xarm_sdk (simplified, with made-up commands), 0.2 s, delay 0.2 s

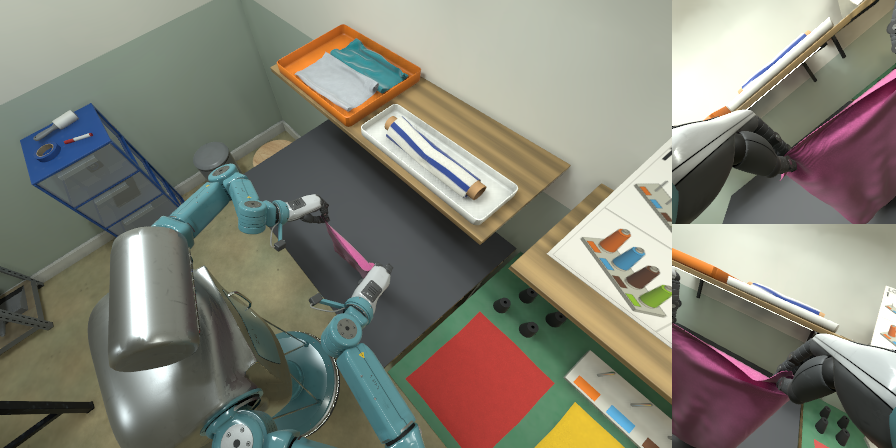R 469 -108 309, 34 39 -85, 92 4 39, 0, tips 13 51 120, 22 53 124, 4 58 126. L 467 116 301, 34 -9 -94, -94 1 -34, 0, tips 14 -41 125, 22 -50 126, 4 -46 123. Base. Camera 299 -342 1073, 20 47 -86, 80 -59 -13
right.set_servo_cartesian([468.8, -108.2, 308.6, 155.6, -20.3, 101.2])
right.set_gripper_position(0)
right.move_thumb(13.5, 50.9, 119.7)
right.move_index(22.4, 53.3, 124.4)
right.move_middle(4.0, 57.8, 125.8)
left.set_servo_cartesian([466.8, 116.2, 300.9, -159.9, -5.0, -92.2])
left.set_gripper_position(0)
left.move_thumb(14.5, -41.2, 125.1)
left.move_index(21.7, -50.1, 125.6)
left.move_middle(4.3, -46.2, 123.5)
base.move(0.0, 0.0, 0.0)

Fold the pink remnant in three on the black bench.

right.set_servo_cartesian([471.3, -112.7, 363.0, 156.1, -19.7, 101.0])
right.move_thumb(18.8, 70.4, 108.9)
right.move_index(19.4, 35.4, 115.5)
right.move_middle(4.8, 45.9, 119.6)
left.set_servo_cartesian([469.8, 114.8, 363.5, -159.0, -5.7, -93.7])
left.move_thumb(19.2, -77.4, 105.9)
left.move_index(18.1, -26.2, 113.3)
left.move_middle(4.8, -38.6, 119.0)
base.move(0.0, -0.1, 0.0)
